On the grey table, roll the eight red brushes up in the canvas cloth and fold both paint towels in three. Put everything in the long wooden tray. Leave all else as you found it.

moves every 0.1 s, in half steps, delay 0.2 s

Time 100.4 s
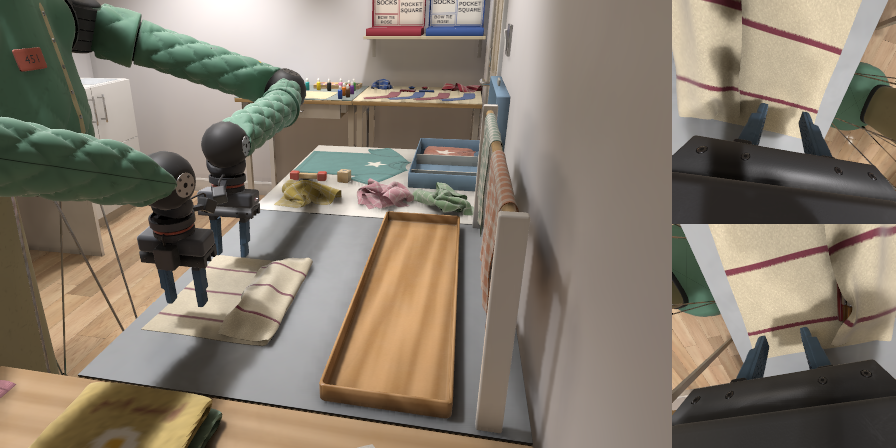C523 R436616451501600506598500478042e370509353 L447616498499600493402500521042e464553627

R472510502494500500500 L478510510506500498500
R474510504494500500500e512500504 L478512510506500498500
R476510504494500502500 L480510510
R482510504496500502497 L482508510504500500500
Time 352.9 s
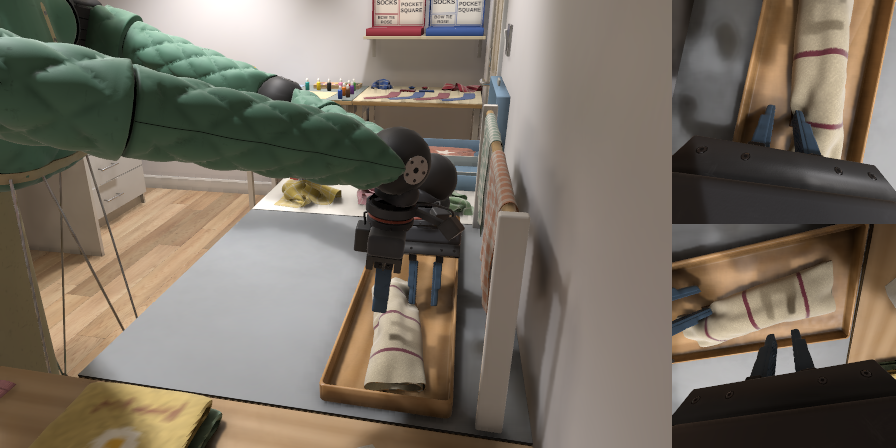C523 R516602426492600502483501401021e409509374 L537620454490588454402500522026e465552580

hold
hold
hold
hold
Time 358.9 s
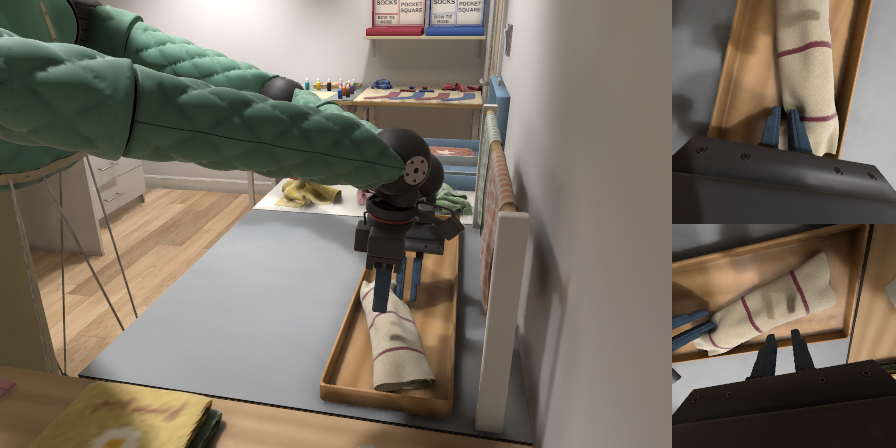C523 R516602426492600502483501401021e409509374 L530619457487588455402497522012e466553587

L506496500498500496504
L506496500
L504494500500500496500
hold
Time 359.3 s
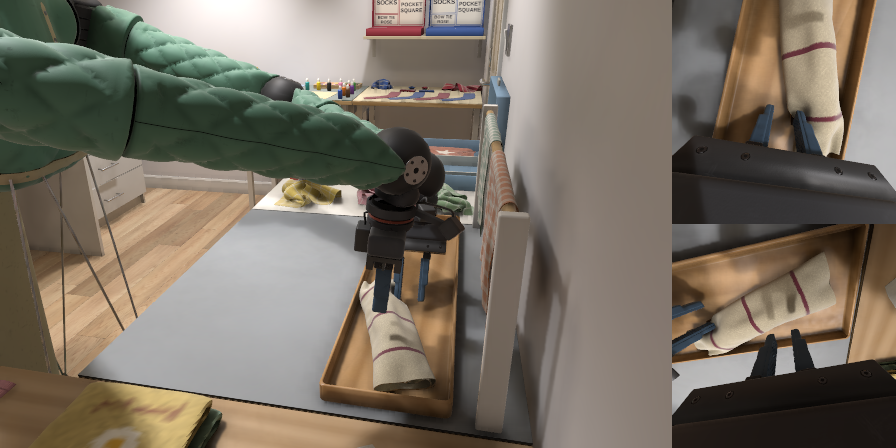C523 R516602426492600502483501401021e409509374 L531619457489588454402499522029e466553587

hold
hold
L498498500
L500498498
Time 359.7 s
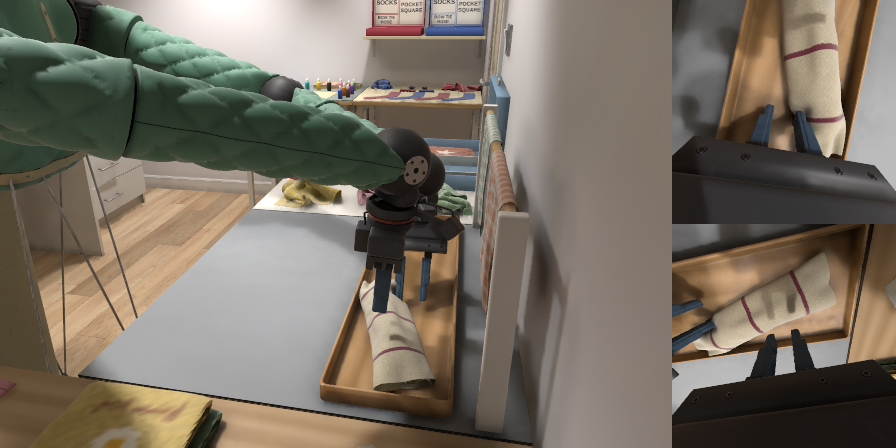C523 R516602426492600502483501401021e409509374 L532619457490588454402500522029e466552587

L498500498
L498500500
L498502502
hold
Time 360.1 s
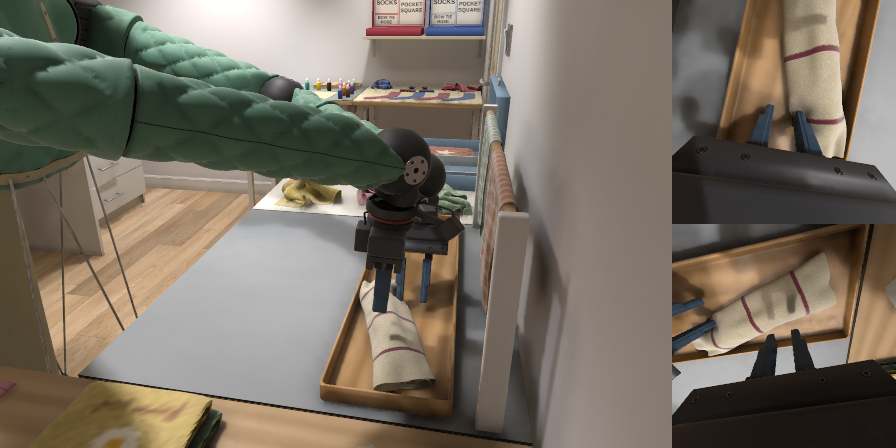C523 R516602425492600502483501401021e409509374 L532619456490588454402500522029e465553586

L500500504
L502498504
L506498502
L508498502
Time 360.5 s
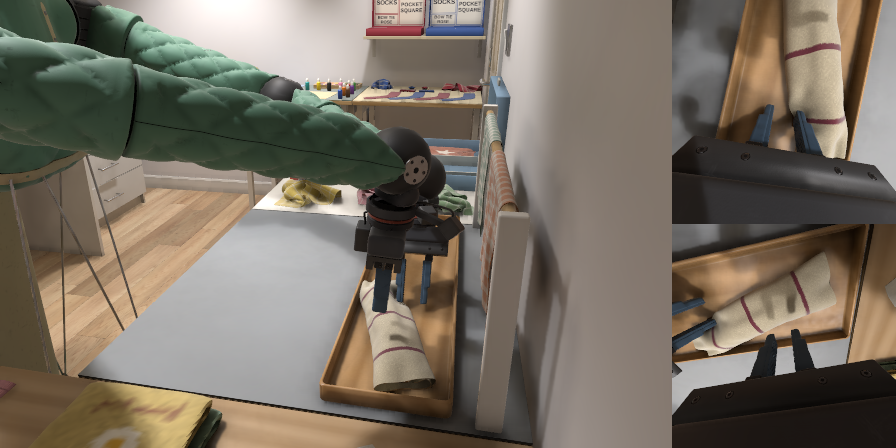C523 R516602426492600502483501401021e409509374 L532620456490588454402500522029e465553585

L510498502
L514498504
L516498504
L516498504
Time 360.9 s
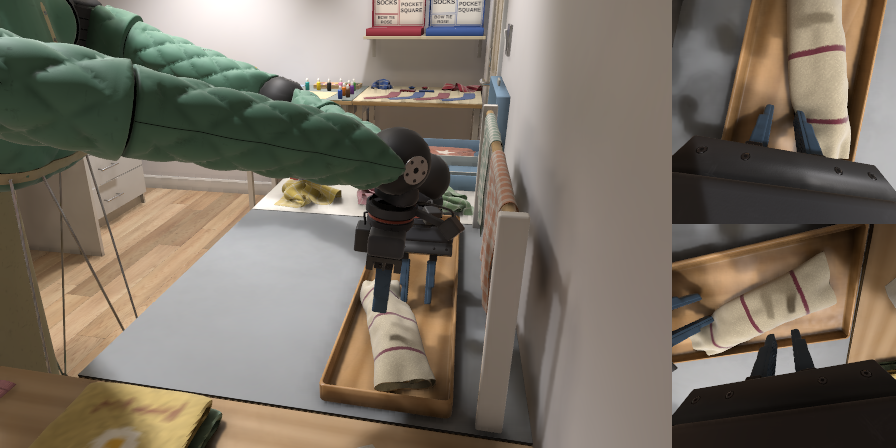C523 R516602426492600502483501401021e409509374 L535620456490588454402500522029e465552583

L514496502
L514496502
L510496502
L508496502
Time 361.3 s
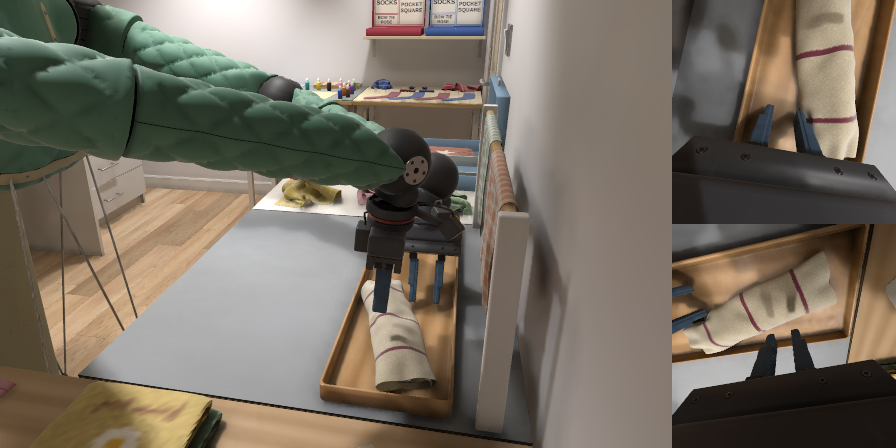C523 R516602426492600502483501401021e409509374 L538620456490588454402500522029e465552581

L506494504
L504496502
L502496504
hold
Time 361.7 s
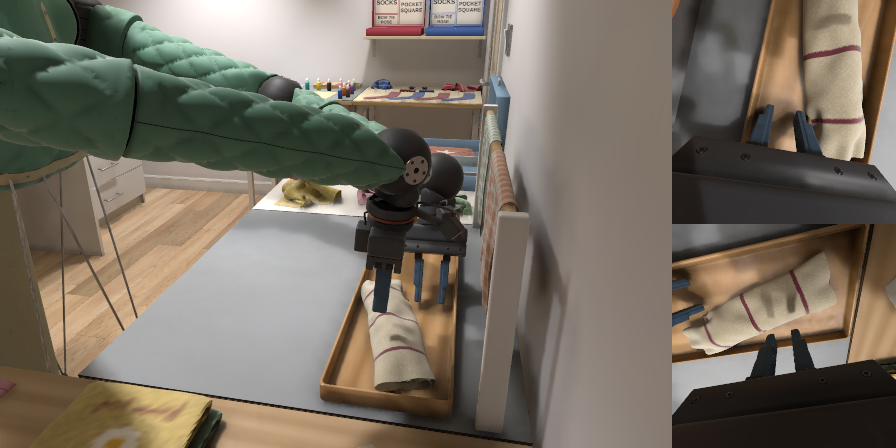C523 R516602426492600502483501401021e409509374 L540620456490588454402500522029e465551579

hold
hold
R498496500500498500500 L498486504
R498496500500494500500 L498478508
R498496498500488500500 L498470510
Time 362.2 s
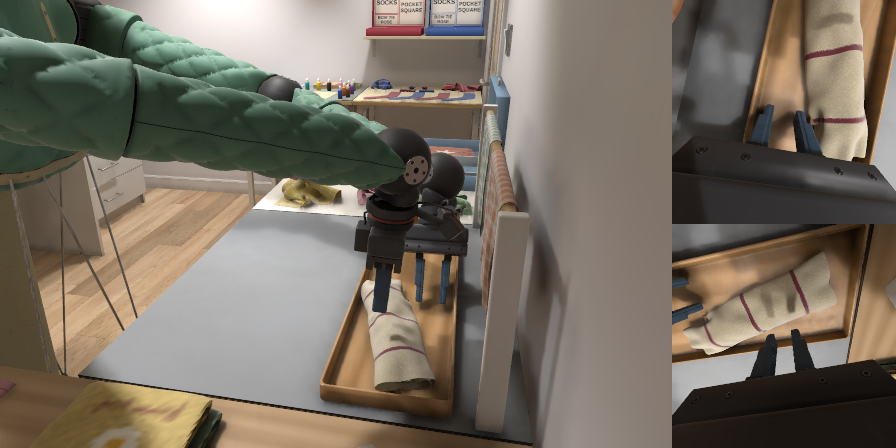C523 R516602425492600502484501401021e409509374 L540619456490588454402500522029e465551580

R498496496500484498503e512504510 L498468512500500500503
R496496492500478498500 L496470512502498500500
R496494490502474498506 L494474514504498500506
R498494488502472498500 L490476514506496500500
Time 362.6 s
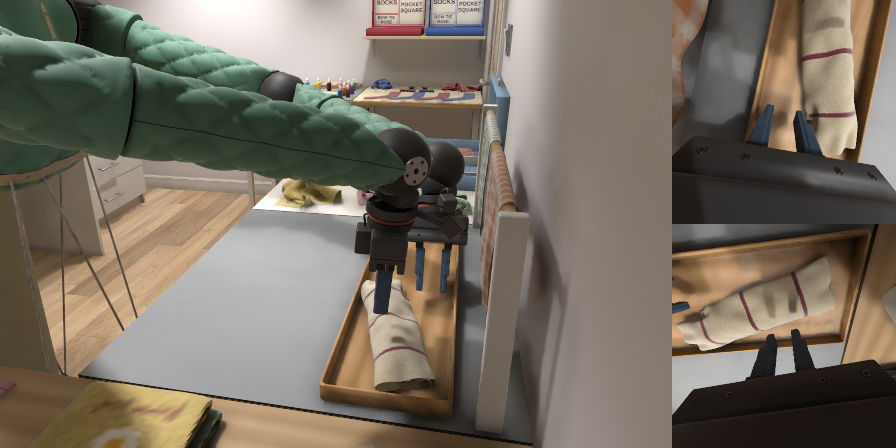C523 R516602424492600501497501400027e408509374 L540614459490589455402500521035e467549583

R498496486502468496503 L488478518510494502506
R498496486502466496500 L484480518514492502500
R496496486502464496503 L482480518516490500505
R496496486500464498500 L480482516516490500500
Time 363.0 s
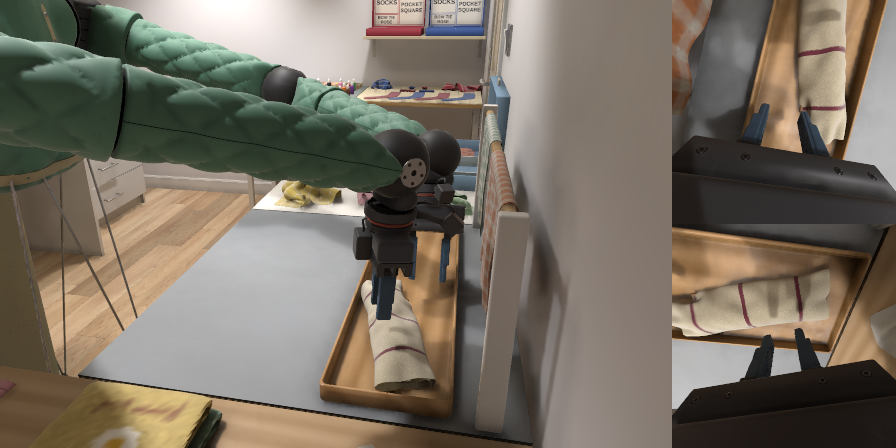C523 R516602421494600502520503402033e406509372 L538610462492592462401498516046e468545586

R496496486500462498503 L480486518516492500504
R498496486500464498500 L482488516516492500500
R498498486502464496504e508506506 L482492516516492500503
R498496488500466498500 L482494512514494500500
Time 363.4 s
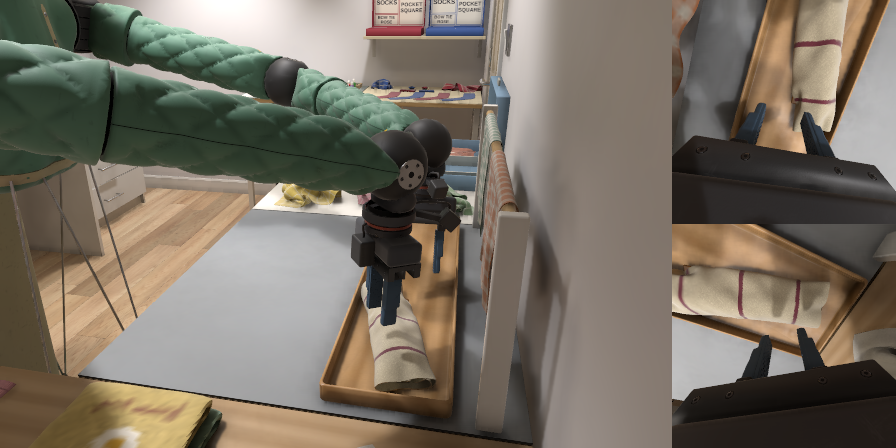C523 R516602417496600501545503411041e405510371 L534608465494596472401497509053e470541588

R498496490500466498503 L482498512512496498500
R500498492500468498500 L482500512512496498500
R500500490500468498505 L482498512514494498504
R502500490500468498500 L480500510514496498500
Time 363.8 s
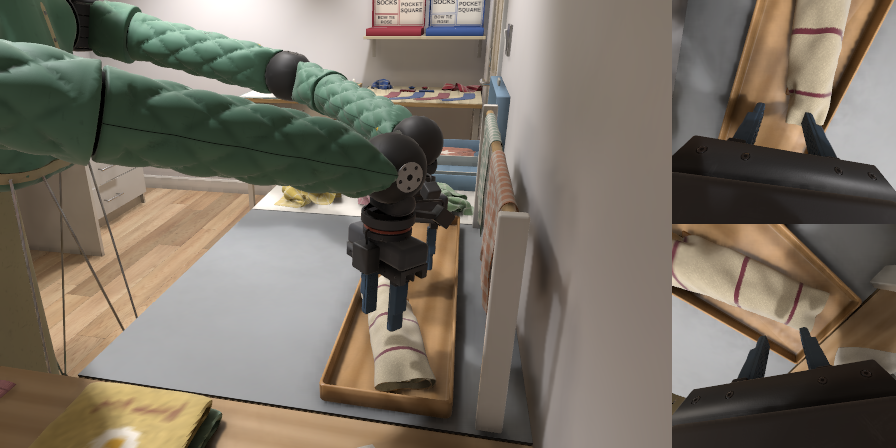C523 R516602415497600501563503423043e404509370 L531608467496598480400497506053e470538588

R502504490502466498505 L478502510514496498500
R504504490502464498500 L480502510512496498500
R504506490500462498505 L480502510512496498504
R506506490500462498500 L482502510512496498500
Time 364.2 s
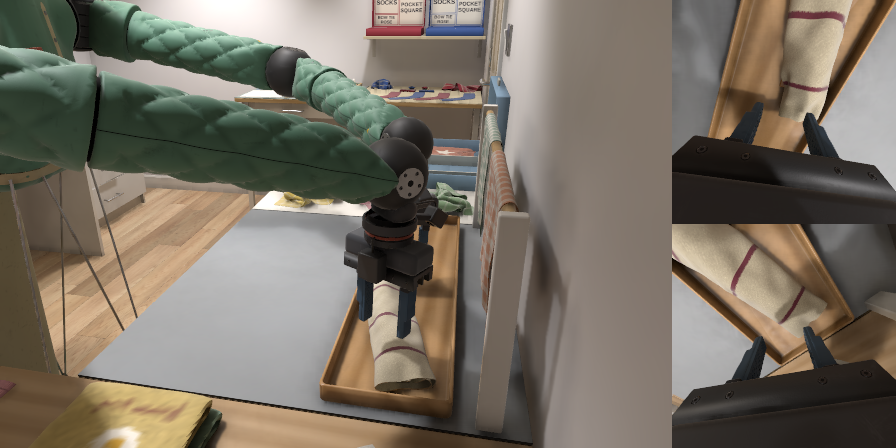C523 R517604412498600501582502443059e403511370 L527609468498600490400498502061e471535587

R506508490500462498506 L482502508512496498500
R506510488500462498500 L486502506510498498500
R506510488498462498504 L486500506508498498500
R506510490498466498500e520510516
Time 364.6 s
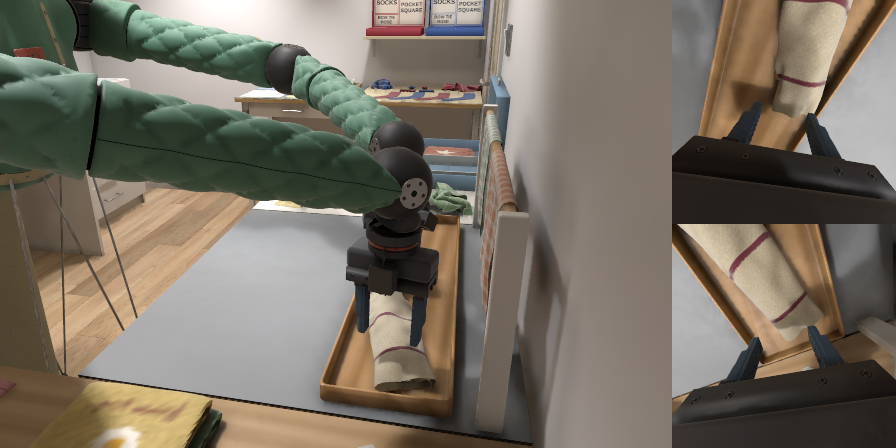C523 R519606410499600501593501464064e403512370 L525610470499600497400499500061e471534585

R506508492500468498504 L494498504
R506508492500470498500 L496498504502500500500
R504508492500474500503
R502506494500478500500
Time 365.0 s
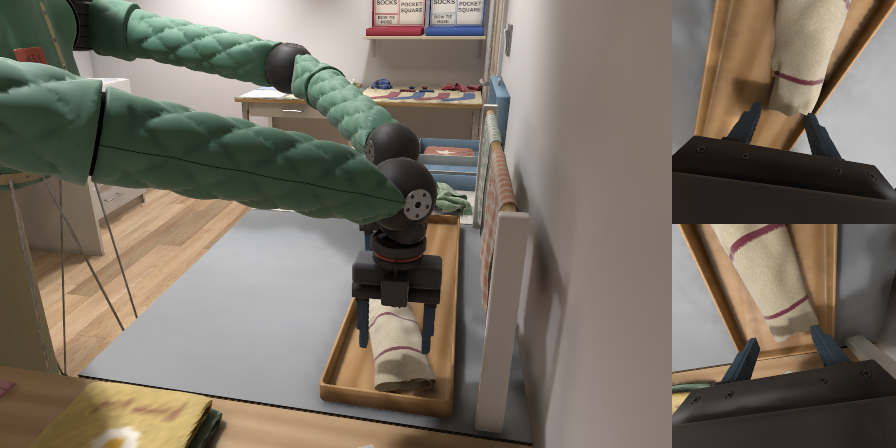C523 R520609408500600500599500488072e404513371 L524611470500600500400500499061e471533585

R502504494500482500500
R502502498498488498500
R500498500498492498500
hold
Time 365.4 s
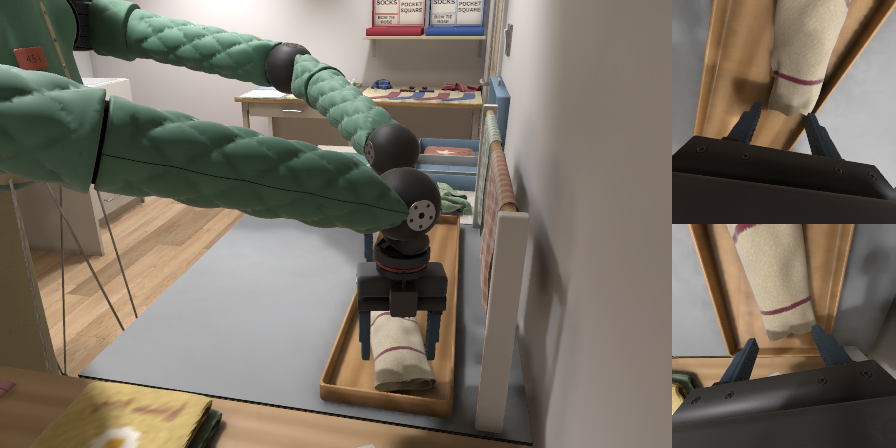C523 R521611406500600500600500501075e405514371 L524611470500600500400500499061e471533584

R498496502
hold
hold
hold
hold
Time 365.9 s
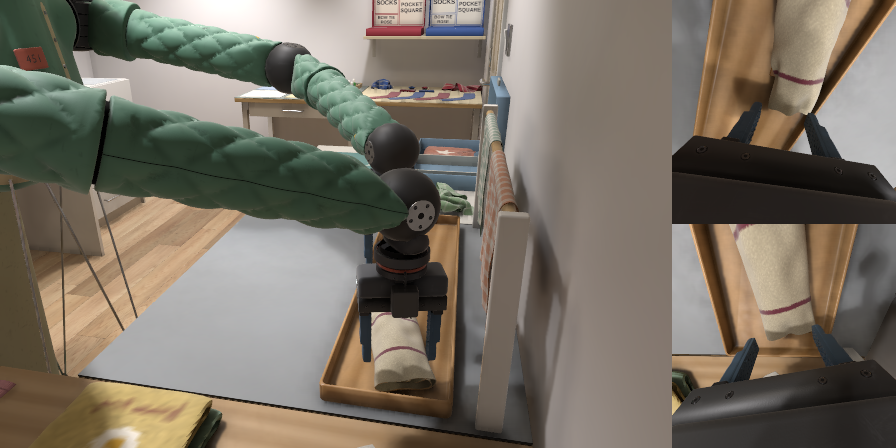C523 R521611406500600500600500502075e405514371 L524611470500600500400500499061e471533584

R498494502
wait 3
R498506500 L498506502
R498516500 L498518504
R496526500 L498528504
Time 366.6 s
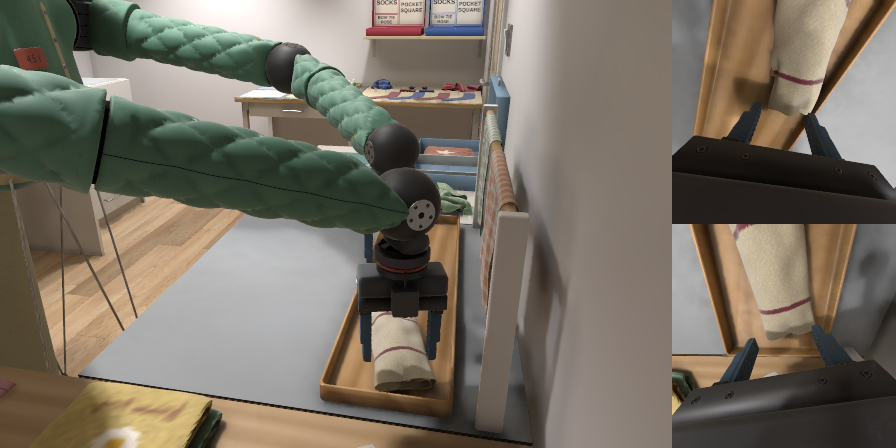C523 R521611406500600500600500502075e405514371 L524611470500600500400500499061e471533584

R498528500 L498528502
R498524500 L498524502
R498516502 L498518502
R496512502500500500500 L498514502
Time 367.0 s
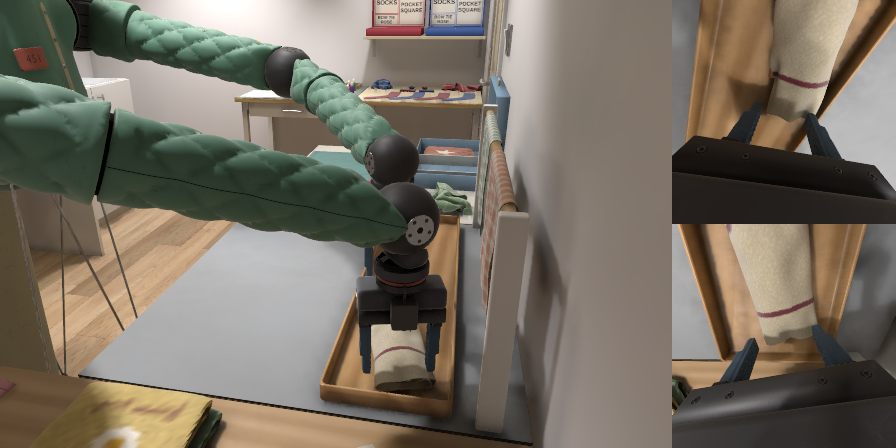C523 R521617405500600500600500502075e406517372 L524617470500600500400500499061e470537583

R498512502 L498512502
R498510502 L498508502
R498506504 L498504502
hold
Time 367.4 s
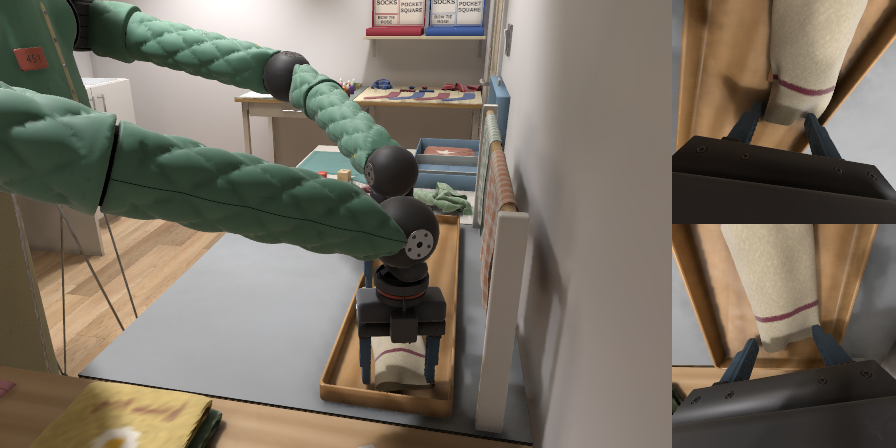C523 R521620405500600500600500502075e406518373 L524620470500600500400500499061e469538583

hold
hold
hold
hold
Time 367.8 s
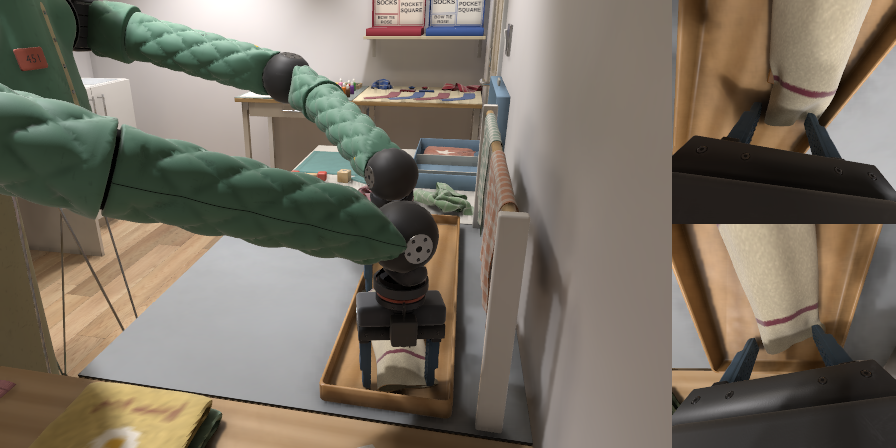C523 R521621406501600500600499502075e406519373 L524621470500600500400500499061e469539583

R498498502500500500493 L498498502500500500495
hold
hold
hold
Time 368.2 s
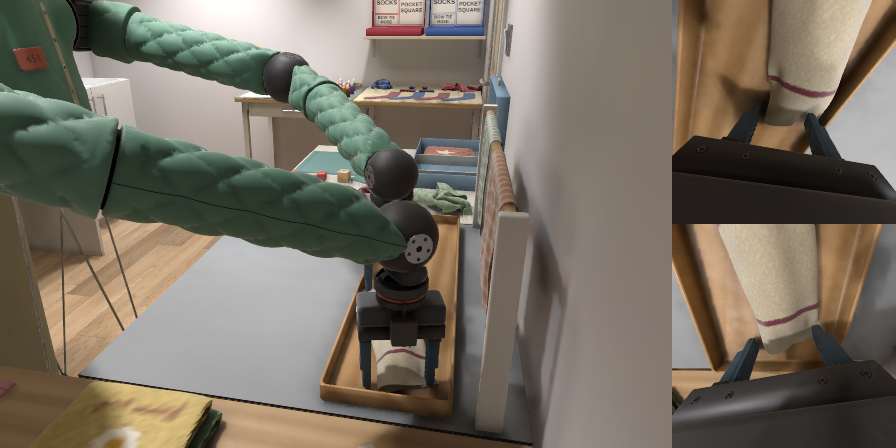C523 R521621406501600500600499502068e406519373 L524621470500600500400500499056e469539583

R496498502500500502493 L498498502500500498494
hold
R496498502500500500497
hold
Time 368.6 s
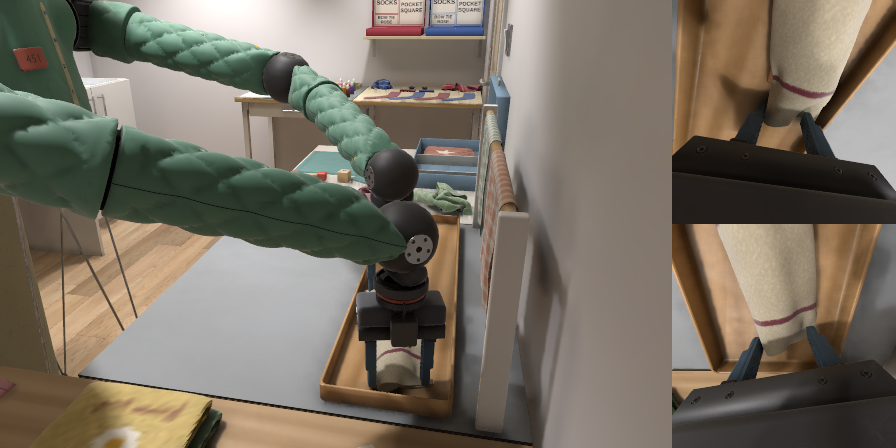C523 R521621406500600500600500502061e406519373 L524621470500600500400500499050e469539583

R498498500500500502495 L498498502500500500494
hold
hold
R498498502498500500500
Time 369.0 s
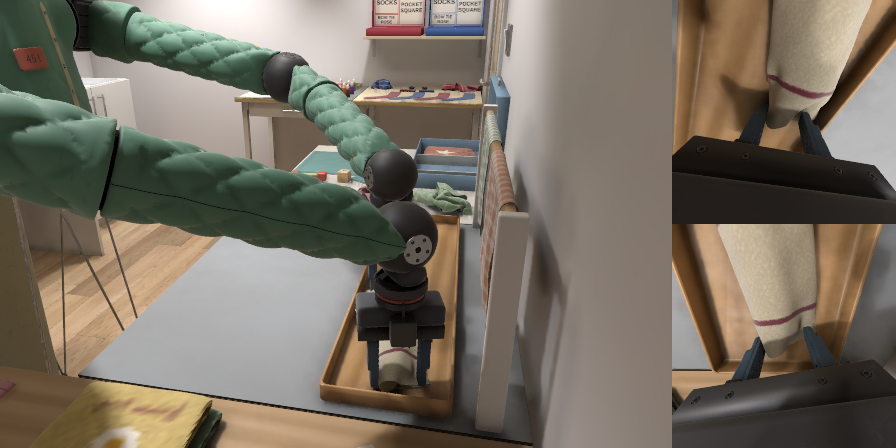C523 R521621406500600501600500502054e406519373 L523621470500600500400500499044e469539583

hold
hold
hold
hold
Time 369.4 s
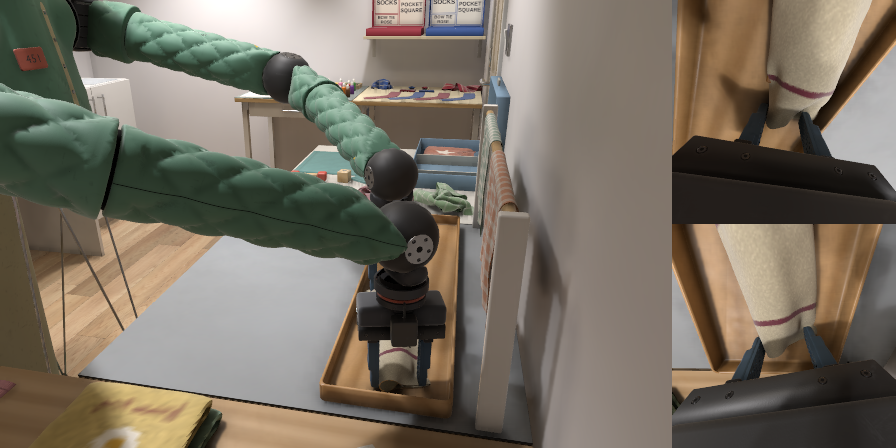C523 R521621406500600500600500502054e406519373 L523621470500600500400500499044e469539583

hold
hold
hold
hold
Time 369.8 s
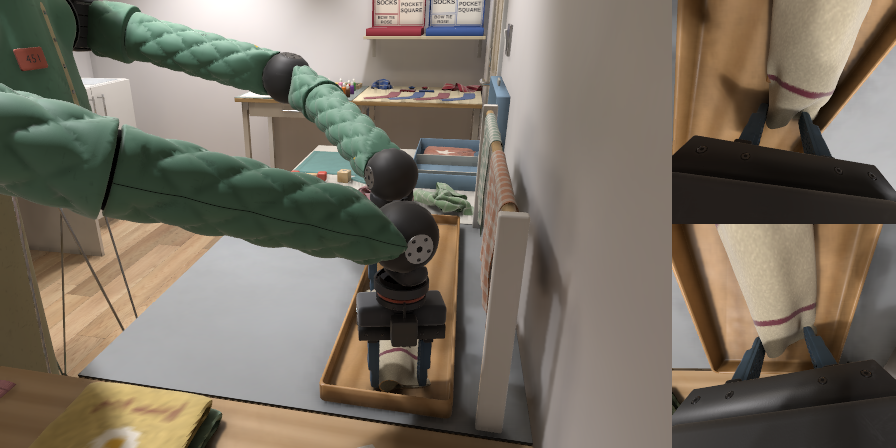C523 R521621406500600500600500502054e406519373 L523621470500600500400500499044e469539583

hold
hold
hold
hold
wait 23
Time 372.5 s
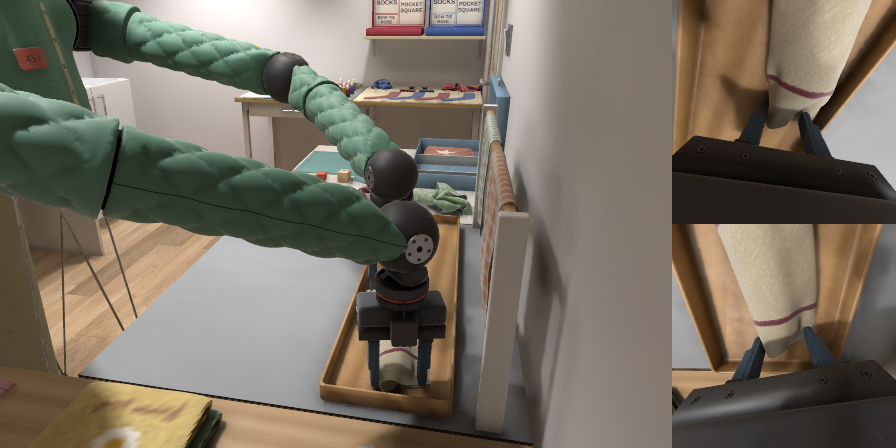C523 R521621406500600500600500502054e406519373 L524621470500600500400500499044e469539583

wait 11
R496498500500500500492 L498498502498500500493
hold
hold
R498498502
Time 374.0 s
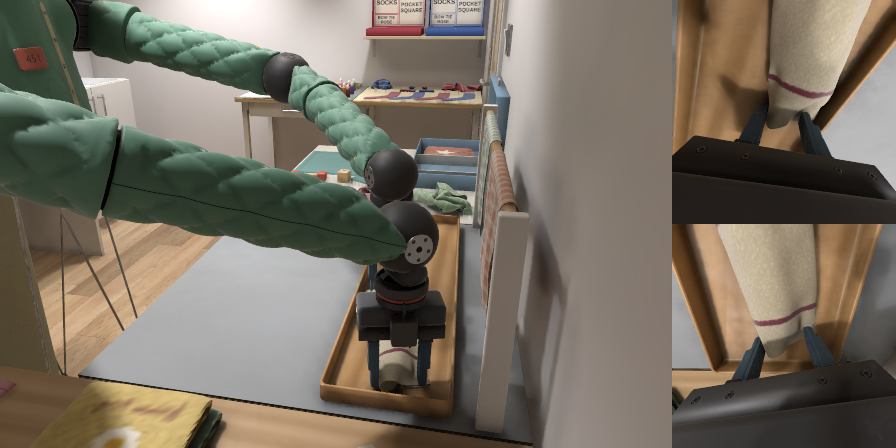C523 R521621405501600500600499502051e406519373 L523621470500600500400500499037e469539583

hold
hold
R498498502500500500492 L500498502500500498494
hold
L498498504
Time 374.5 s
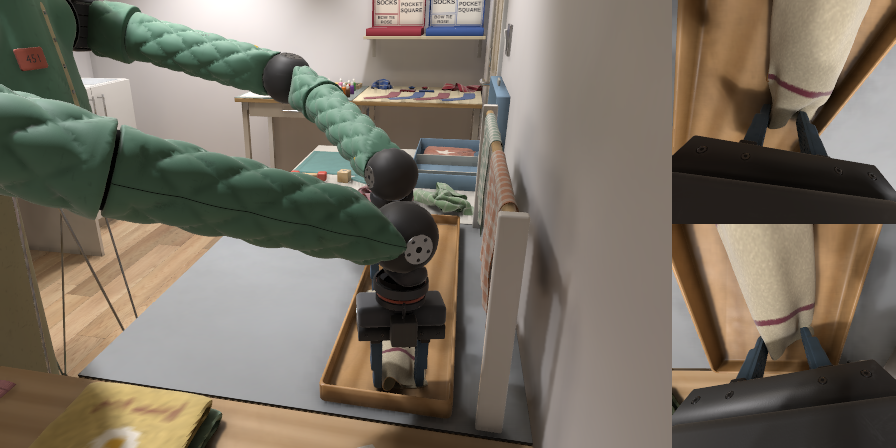C523 R521621405501600500600499502038e406519373 L523621470500600500400500499031e469539583

hold
R496498502500500502493 L498498502500500500494
hold
R498498502500500500497 L498498502500500500497
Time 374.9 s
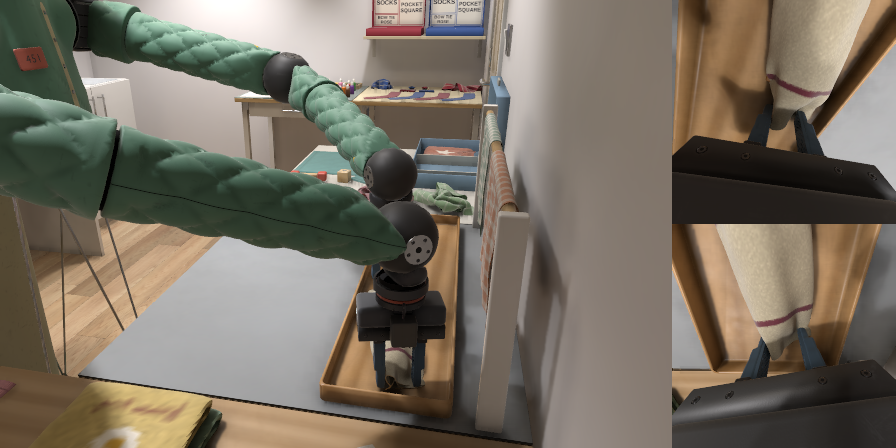C523 R521621405501600500600499502031e406519373 L523621470500600500400500499025e469539583

hold
R496498502498500500495 L498496502500500500496
hold
R498498502500500502497
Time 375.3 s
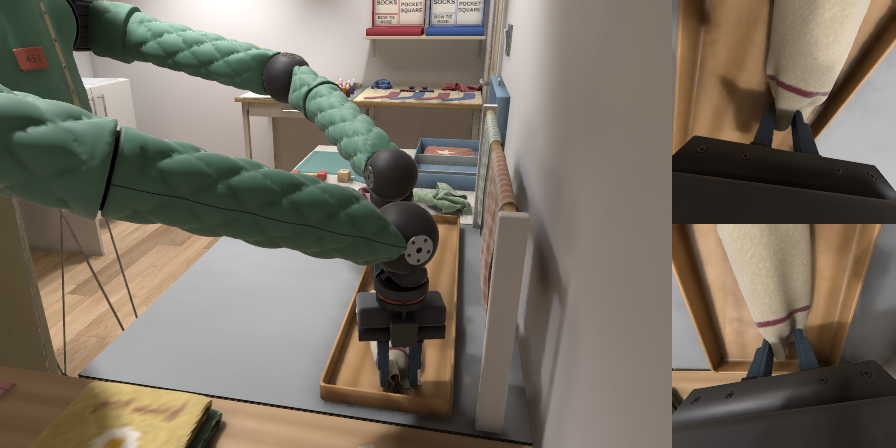C523 R521621406501600501600499502023e406519373 L523621470500600500400500499019e469539583

hold
R498498502500500500494 L498498502500500500494
hold
hold
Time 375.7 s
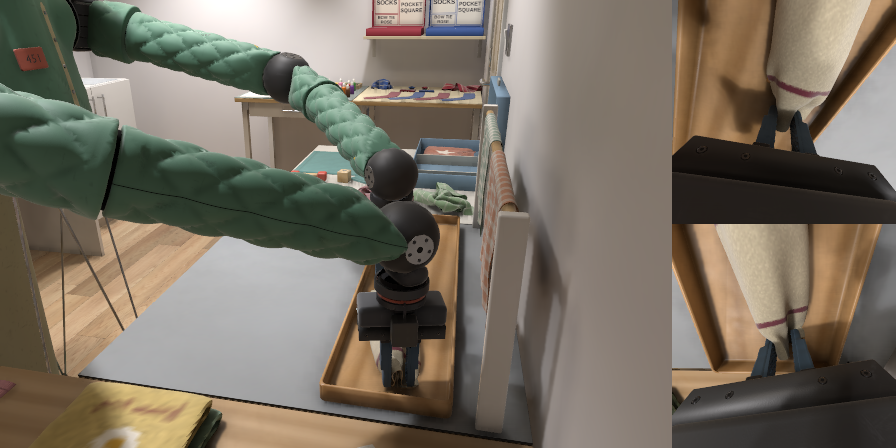C523 R521621406500600500600500502015e406519373 L524621470500600500400500499014e469539583

hold
R498498502500500500494 L498498502500500498494
hold
R496498500498500500497
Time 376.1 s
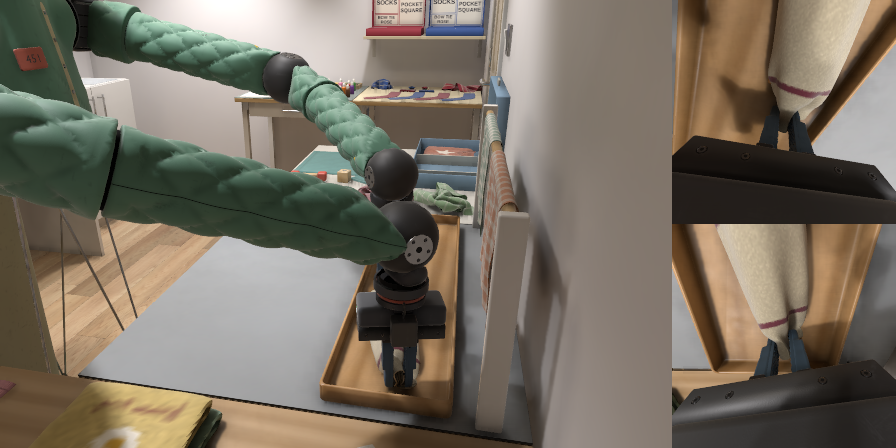C523 R521621406501600501600499502010e406519373 L523621470500600500400500499010e469539583

hold
R498498500500500502495 L498498504500500500495
R498498502500500502495 L498498504500500500495
hold
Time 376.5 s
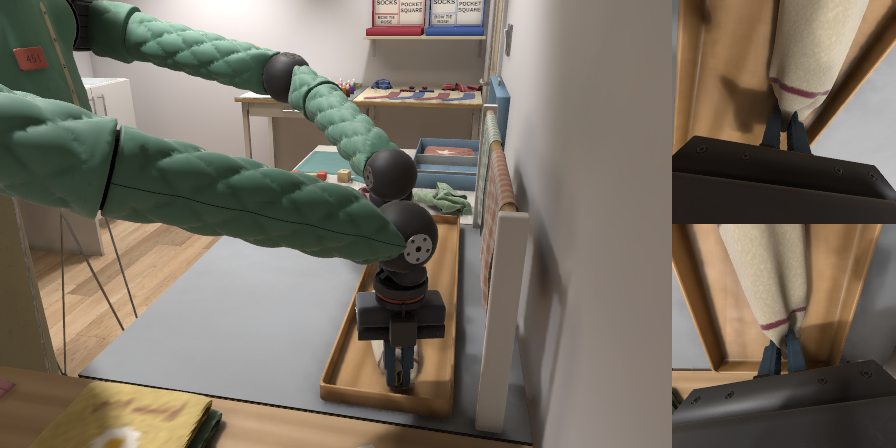C523 R521621406501600500600499502008e406519373 L523621470500600500400500499008e469539583

hold
R498498500
hold
hold
hold
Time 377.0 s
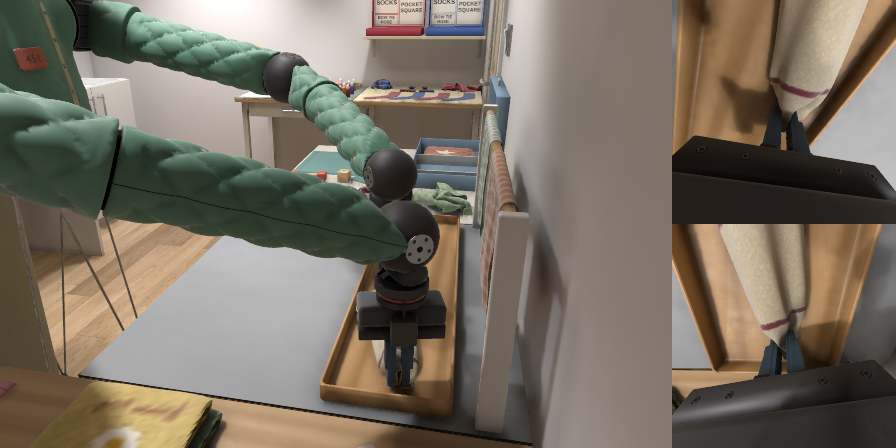C523 R521621406500600500600500502008e406519373 L523621470500600500400500499008e469539583

hold
hold
hold
hold
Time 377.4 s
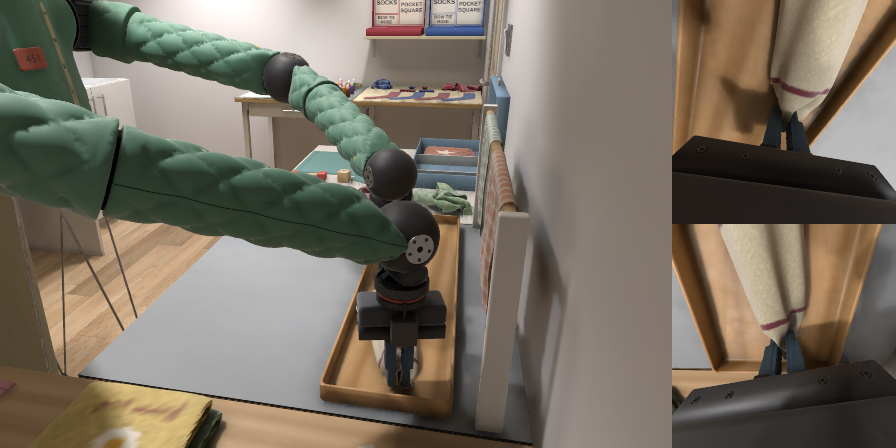C523 R521621406500600500600500502008e406519373 L523621470500600500400500499008e469539583

hold
hold
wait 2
R498496500 L500494502
R498492500 L500492502
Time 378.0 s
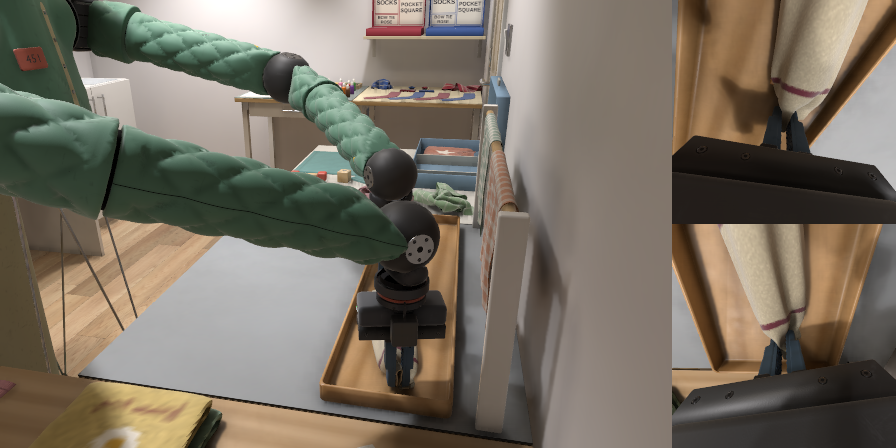C523 R521621406500600500600500502008e406519373 L523621470500600500400500499008e469539583

R498486500 L498486502
R498480502 L496480502
R498476502 L498474502
R496474502 L498474504
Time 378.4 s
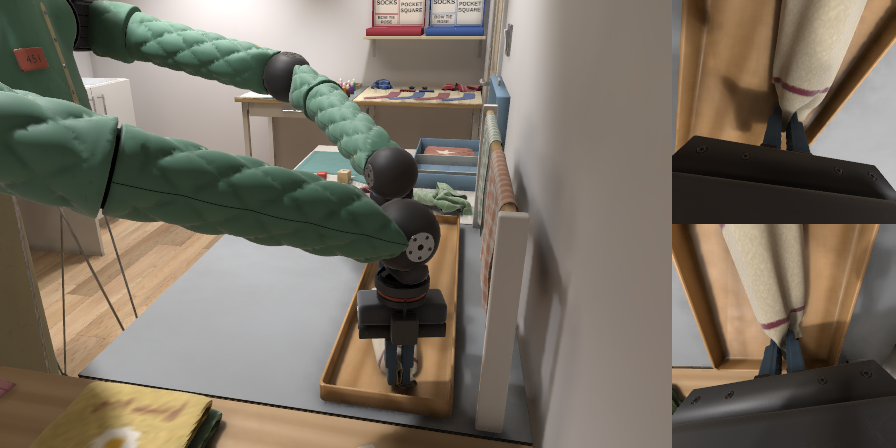C523 R521619405500600500600500502008e406518373 L524619470500600500400500499008e470538584

R496474502 L498476502
R496474502e518496512 L496476502
R494474504500502500500 L494474502
R488470504500504500500 L492472504
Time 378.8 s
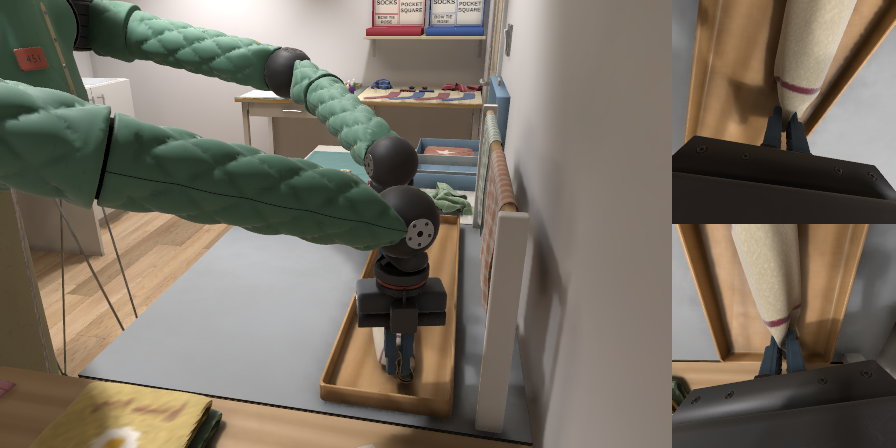C523 R521615406500600500600500502008e405516372 L524615470500600500400500499008e470535584

R478472506500506500500 L488470504
R472470506500508500500 L486472504
R474476506500508500500 L486476504
R482482506500506500500 L490482504
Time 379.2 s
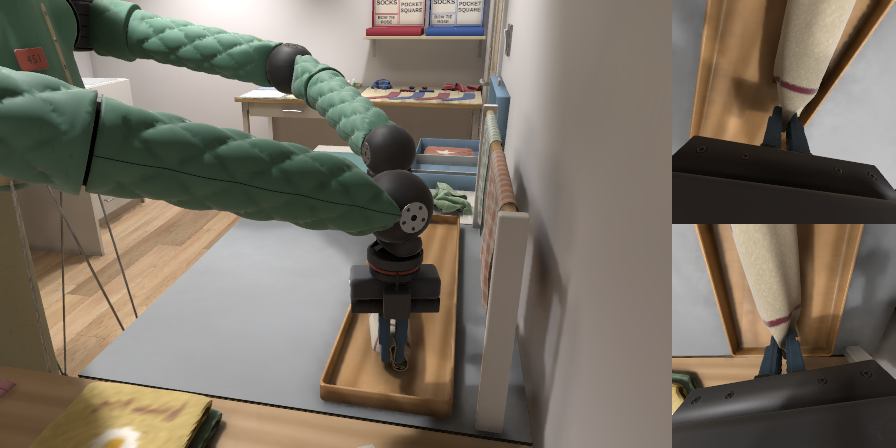C523 R518610406500600500600500498008e402513369 L522610470501600500400501499008e471533586

R490490504 L494490504
hold
hold
hold
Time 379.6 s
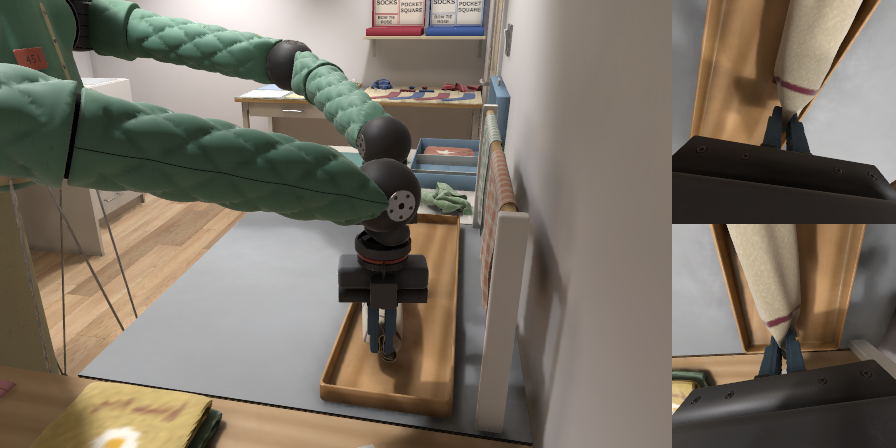C523 R515608407500600500600500496008e400512368 L521608471500600500400500499008e471532587

hold
R490492506500502498500 L494492506500502498500
R484486508498504496500 L490488508500504496500
R474482512498506492500 L484482512498508494500
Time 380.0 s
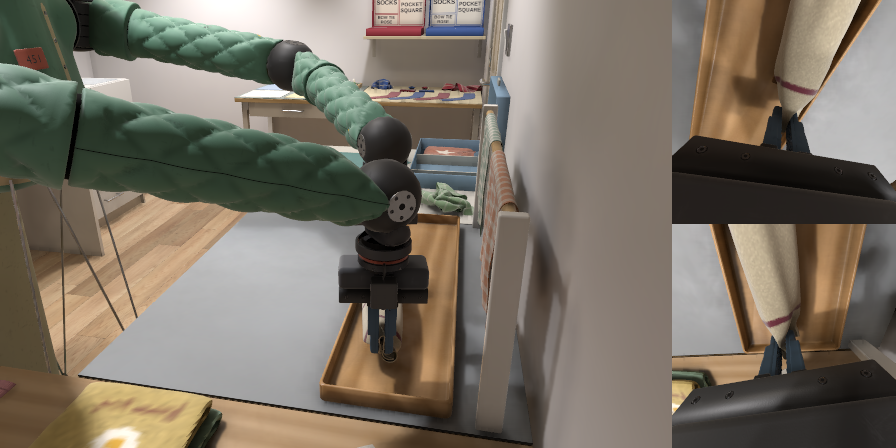C523 R515608407501600500600499495008e399512368 L520608471501600500400501500008e471532588

R468478516498506490500 L478480516498510490500
R462480520498508490500 L476480520498512488500
R460484522498508488500 L474484520498512488500
R456492524498508486500 L472490524498510486500
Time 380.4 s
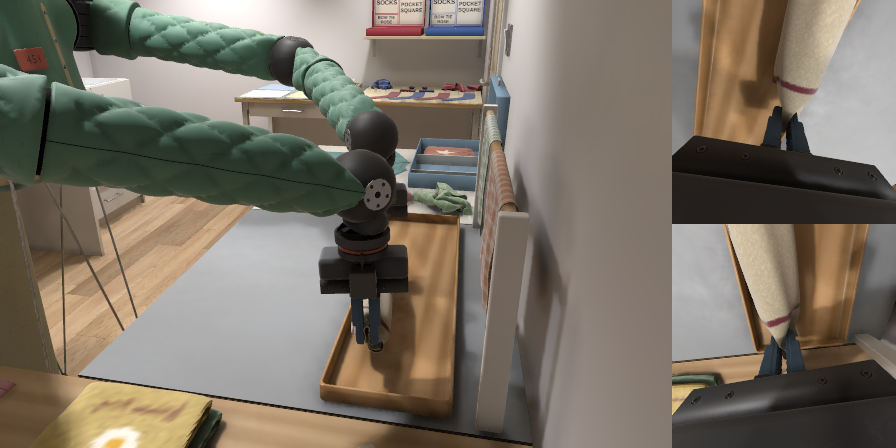C523 R509605410507600499599493491008e393510363 L517605474507600499400507507008e472529594

R454496530498506484500 L466496528498508486500
R450498536498506484500e472504486 L460498534496508484500
R446498540496508482500e472500486 L456500540496508482500
R444498546496508480500 L452500544498508480500
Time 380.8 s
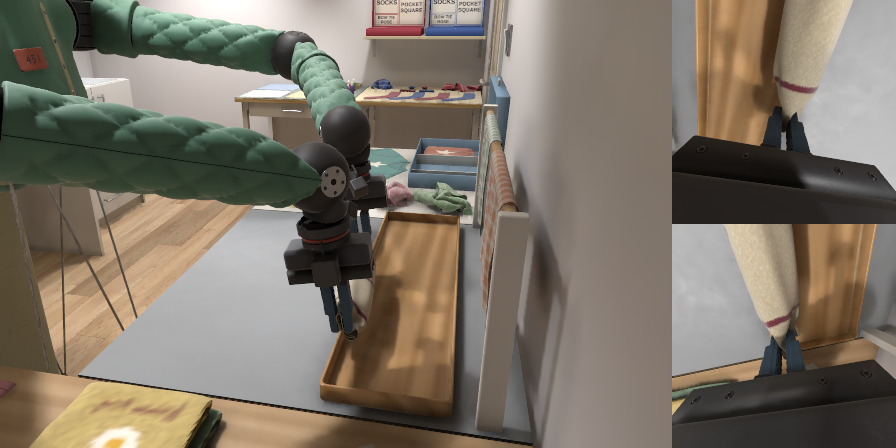C523 R499604416519598496597480485008e384510359 L509604480519598496403520514008e473527604

R442500546498506478500 L452502544498508478500
R446500542498504480500 L454498540498506478500
R448502536498504480500 L456502536498504482500
R452504536496502480500 L456504534496504482500
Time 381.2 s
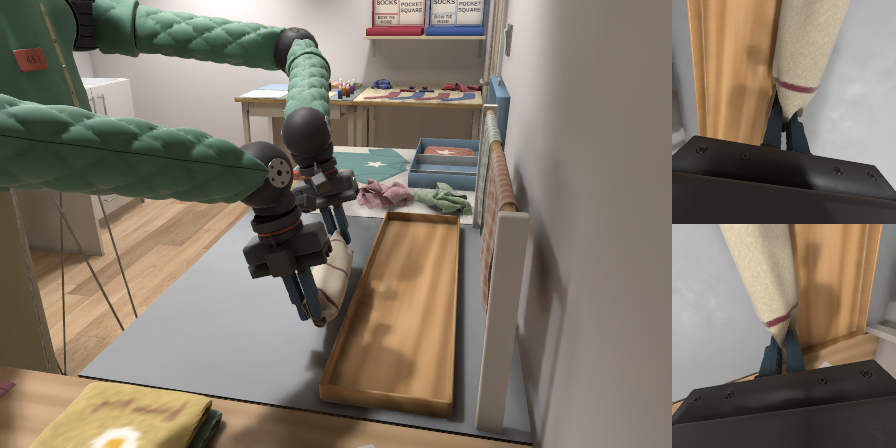C523 R489605424532594493593467482007e375511355 L501605487532594493407533518008e472526615

R452508534496502482500 L458506532496502482500
R454508534496502482500 L458510532496502480500
R454512532496502480500 L458512530498502480500
R458512528498500480500e490518500 L460514530498500482500
